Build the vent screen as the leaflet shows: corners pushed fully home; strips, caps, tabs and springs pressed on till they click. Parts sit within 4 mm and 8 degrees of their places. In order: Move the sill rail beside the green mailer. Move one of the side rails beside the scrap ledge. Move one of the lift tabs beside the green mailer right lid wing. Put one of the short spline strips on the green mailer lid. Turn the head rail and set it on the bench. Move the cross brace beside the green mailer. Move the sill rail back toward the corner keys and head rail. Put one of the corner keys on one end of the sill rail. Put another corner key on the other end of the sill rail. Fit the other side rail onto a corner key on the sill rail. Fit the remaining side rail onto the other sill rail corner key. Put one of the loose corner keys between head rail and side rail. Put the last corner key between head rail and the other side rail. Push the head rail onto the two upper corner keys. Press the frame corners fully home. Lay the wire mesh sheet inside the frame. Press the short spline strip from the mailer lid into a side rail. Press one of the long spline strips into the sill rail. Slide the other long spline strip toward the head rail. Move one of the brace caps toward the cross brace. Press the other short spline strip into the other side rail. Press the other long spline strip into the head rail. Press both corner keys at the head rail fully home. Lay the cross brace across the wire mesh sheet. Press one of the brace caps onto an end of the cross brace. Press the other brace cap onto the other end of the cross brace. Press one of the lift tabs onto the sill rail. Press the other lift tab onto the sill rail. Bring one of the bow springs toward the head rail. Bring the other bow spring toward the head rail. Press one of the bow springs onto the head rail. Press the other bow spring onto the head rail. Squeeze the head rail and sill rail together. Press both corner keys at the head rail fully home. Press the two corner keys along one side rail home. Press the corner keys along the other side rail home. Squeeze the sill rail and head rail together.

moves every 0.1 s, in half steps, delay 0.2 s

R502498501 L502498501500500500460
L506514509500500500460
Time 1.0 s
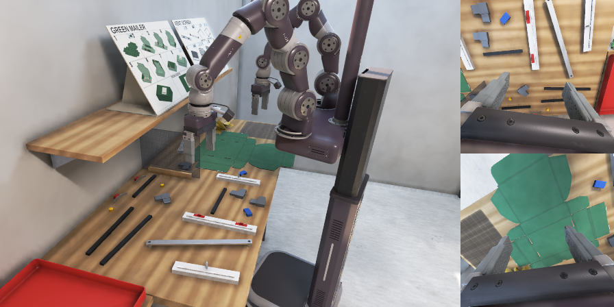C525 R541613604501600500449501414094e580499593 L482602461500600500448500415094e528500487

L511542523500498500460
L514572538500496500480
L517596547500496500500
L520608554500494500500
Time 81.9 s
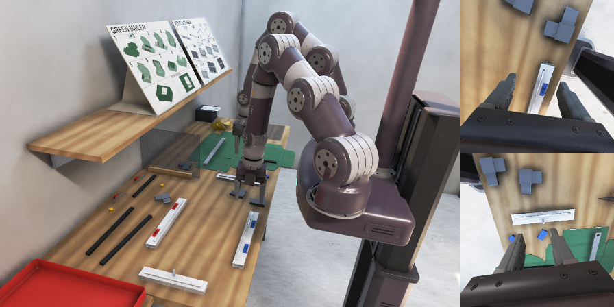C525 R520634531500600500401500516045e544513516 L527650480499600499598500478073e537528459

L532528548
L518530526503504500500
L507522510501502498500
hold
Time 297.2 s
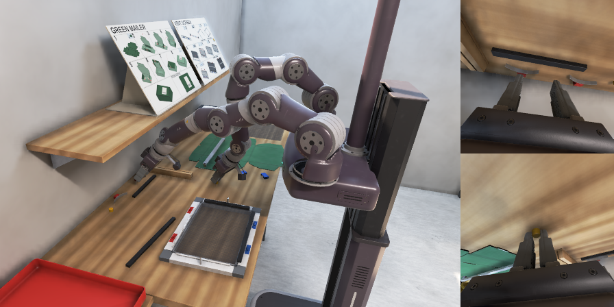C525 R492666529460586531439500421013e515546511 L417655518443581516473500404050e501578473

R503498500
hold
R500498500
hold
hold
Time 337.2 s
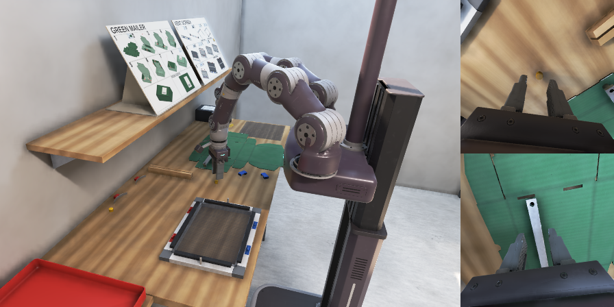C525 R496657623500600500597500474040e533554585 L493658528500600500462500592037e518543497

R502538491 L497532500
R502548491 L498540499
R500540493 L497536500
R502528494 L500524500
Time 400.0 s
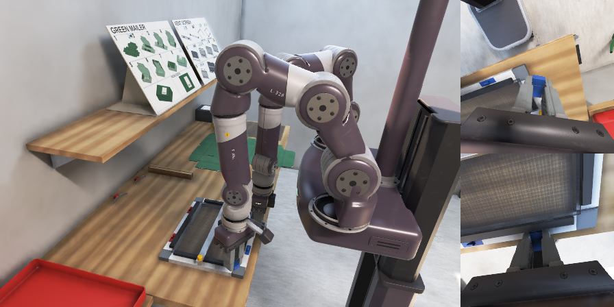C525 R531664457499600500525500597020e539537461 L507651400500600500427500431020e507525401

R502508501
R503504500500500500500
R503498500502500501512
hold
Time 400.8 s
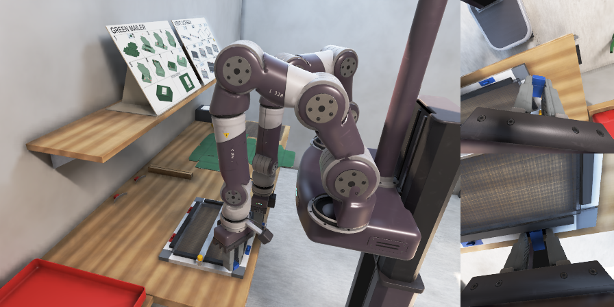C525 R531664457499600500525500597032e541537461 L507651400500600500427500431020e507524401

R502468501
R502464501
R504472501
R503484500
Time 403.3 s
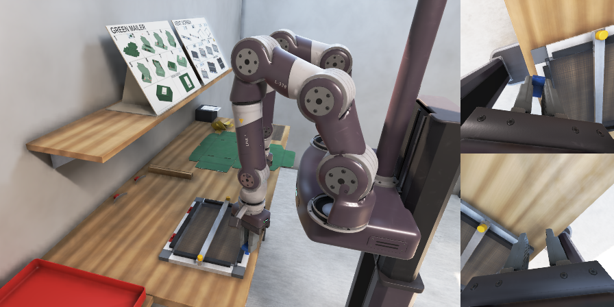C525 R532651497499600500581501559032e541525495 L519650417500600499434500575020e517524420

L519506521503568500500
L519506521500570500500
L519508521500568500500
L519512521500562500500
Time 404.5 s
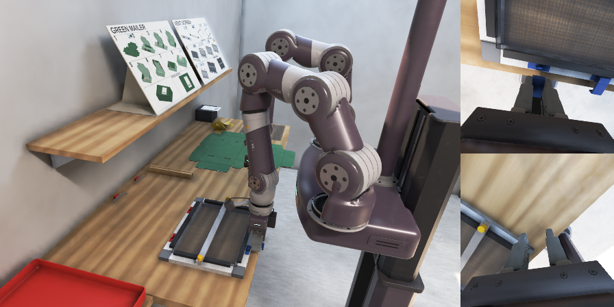C525 R531651498499600500581500559032e541525495 L526659428500600500524500597020e520533434

hold
R500500497 L500500497
hold
hold
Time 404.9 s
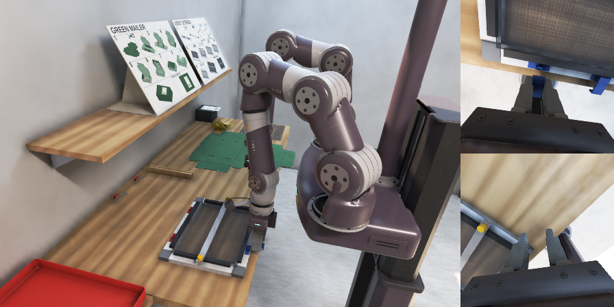C525 R531651498499600500581500559032e541525494 L526659427500600500524500597020e520533434

hold
L496500499500502500500
L487502500
L482504501500502500500
L482506504
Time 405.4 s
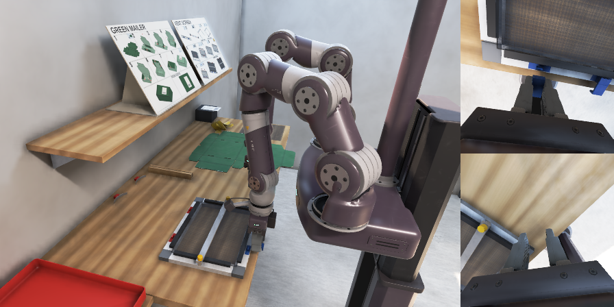C525 R531652497499600500581500559032e541525494 L525660427500600500525500597020e519534433

L489506502
L498504499
L501504498
L503504500
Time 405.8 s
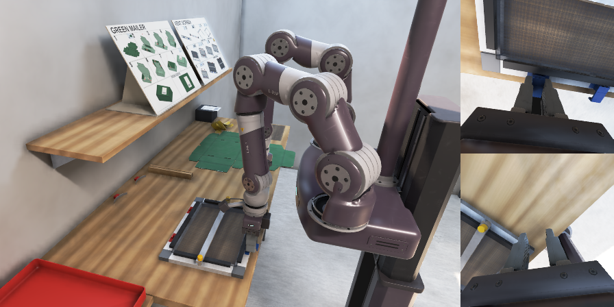C525 R531652497499600500581500559032e541525494 L522661428500600500526500597020e517535432

L501504498
L500504500
L501504498
L503506500500502500500
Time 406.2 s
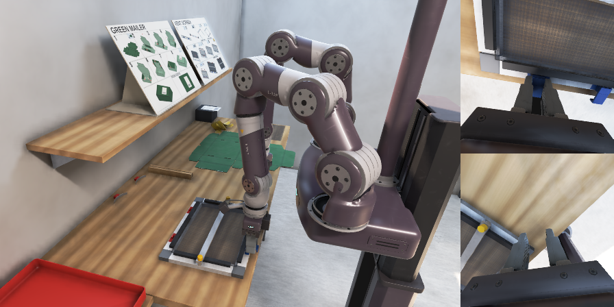C525 R531652497499600500581500559032e541525494 L522662428500600500526500597020e517536433

hold
hold
R501498498
hold
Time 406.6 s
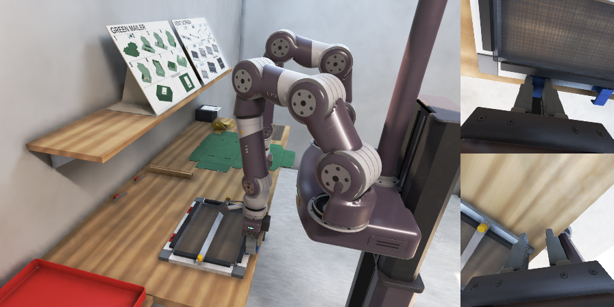C525 R531652497499600500581500559032e541525494 L522663428500600500526500596020e517537433

hold
L501502498
L501506498
L501510498
L502514497
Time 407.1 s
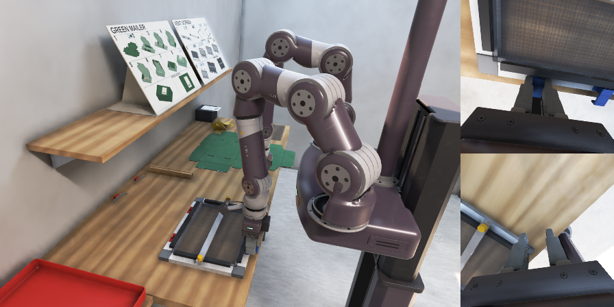C525 R531652497499600500581500559032e541525494 L522663428500600500526500596020e516537433

L502518497
L502522497
hold
hold
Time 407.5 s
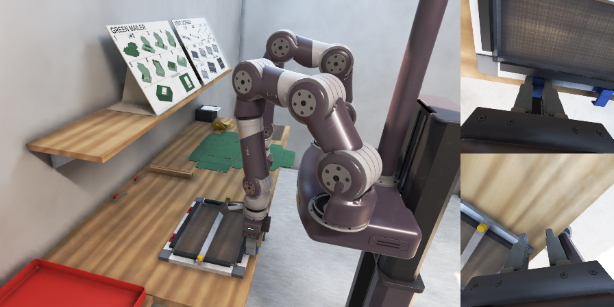C525 R532652497499600500581501559032e541525494 L522664428499600500526500597020e516538433

L501514498500500497500
L501508498
L501502498500500500500
L501498498499500502512
hold
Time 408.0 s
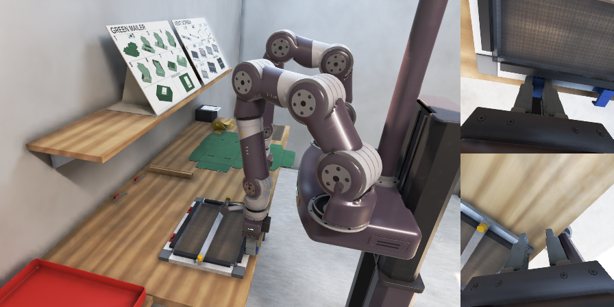C525 R531652497499600500581500559032e541525494 L522664428499600500526500596020e517538433

L501498498500500500500
hold
L504496498
L504482498
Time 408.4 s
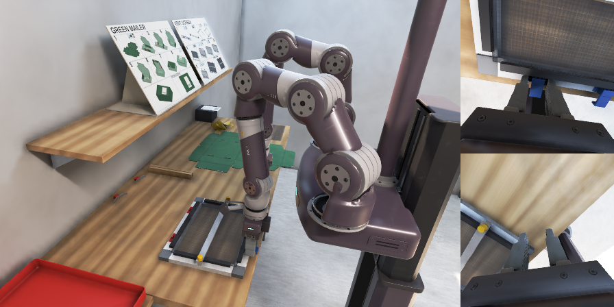C525 R531652497499600500581500559032e541525494 L522664428499600500526500596032e517538434

L501468498
L501466498
L501472498
L501484498
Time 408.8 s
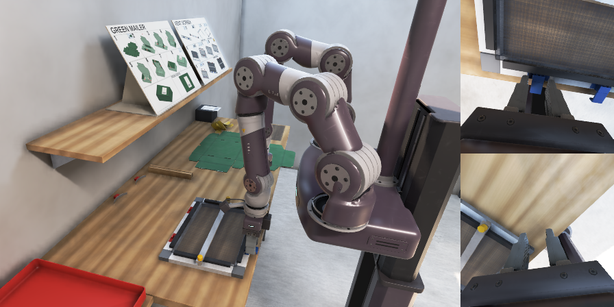C525 R531652497499600500581500559032e541525494 L522659428499600500526500597032e519532432

hold
L503498500
hold
L500496500502498501540
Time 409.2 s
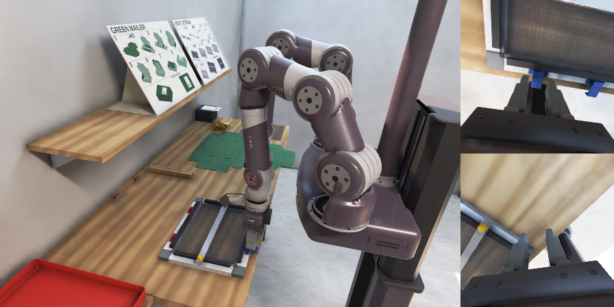C525 R531652497499600500581500559032e541525494 L522657428499600500526500597032e520530431

L487486500503488502540
L473476503506474502540
L454480508509458504500
L440490513512444507500
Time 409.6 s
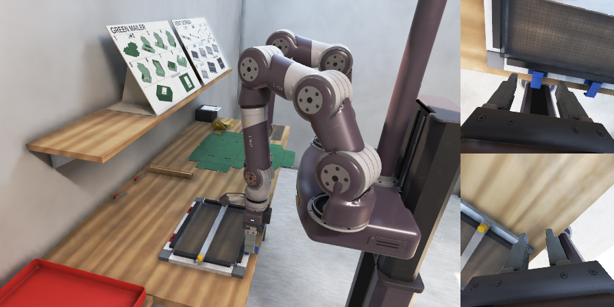C525 R531652497499600500581501559032e541525494 L520655428498600501520499598087e519527428

L431496516515436506500
L429498515517434507500
L429498515516434509500
L429498515516434509500
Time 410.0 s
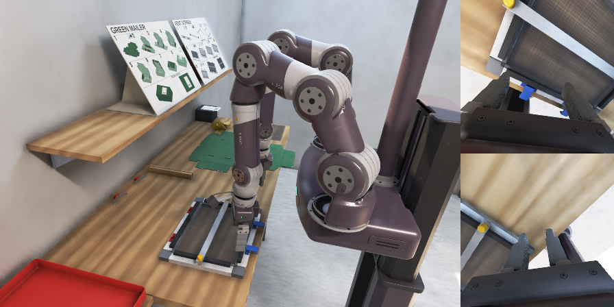C525 R531652497499600500581500559032e541525494 L506653431491599510475488596093e514527423

L429498515517434507500
L428498514518436506500
L429498515522436504500
L429496515523436502500
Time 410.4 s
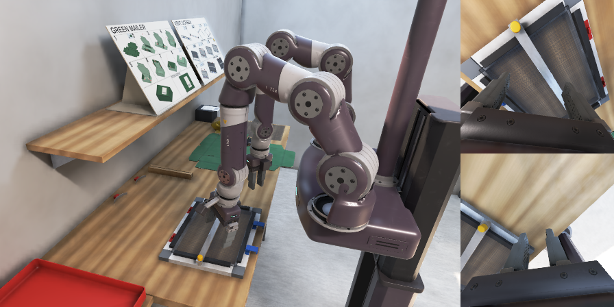C525 R531651497499600500581501559032e541525494 L493653434482597515439477576093e510529421

L430496513525436503500
L429496512525436503500
L429496512526438502500
L429496512526438502500
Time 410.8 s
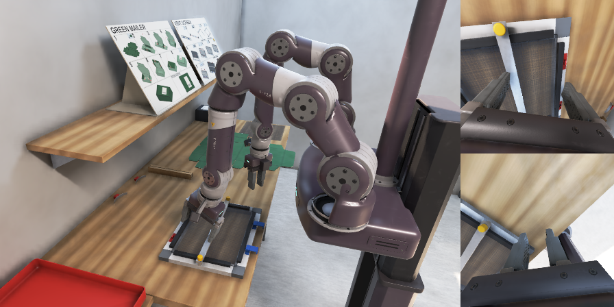C525 R531652497499600500581500559032e541525494 L477652437472594520413466536093e506531418

L429496512528438503500
L428496514529438501500
L429496512532440501500
L429496512534442501500
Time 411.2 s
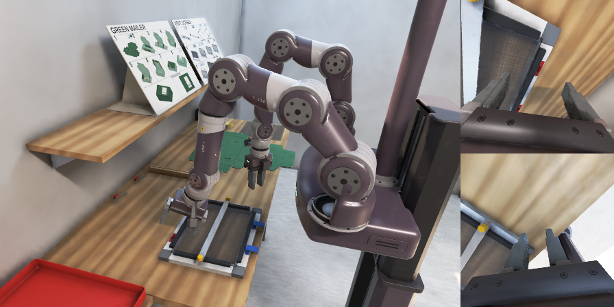C525 R531652497499600500581500559032e541525494 L462652440461589523408463488093e503535418

L428494514534442501500
L430496513536444499500
L429496512537444500500
L430496511536444502500
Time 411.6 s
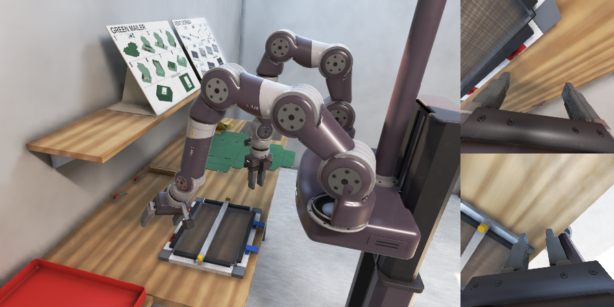C525 R531651497499600500581500559032e541525494 L447651443452584526422472444093e499540417

L437494511533450502500
L446494510529456501500
L458496506523466499500
L469496505517474500500
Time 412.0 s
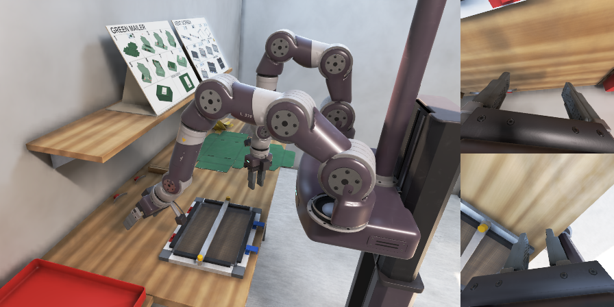C525 R531652497499600500581500559032e541525494 L432650445442577526449490414093e496546418

L486498502509486502500
L497498500
hold
hold
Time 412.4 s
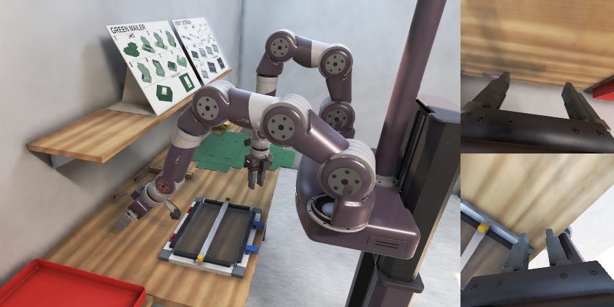C525 R531652497499600500581500559032e541525494 L427650446438574524464500407093e495548418

hold
B500499500
B503492500
B507479499
L502498504500500500500 B512464498
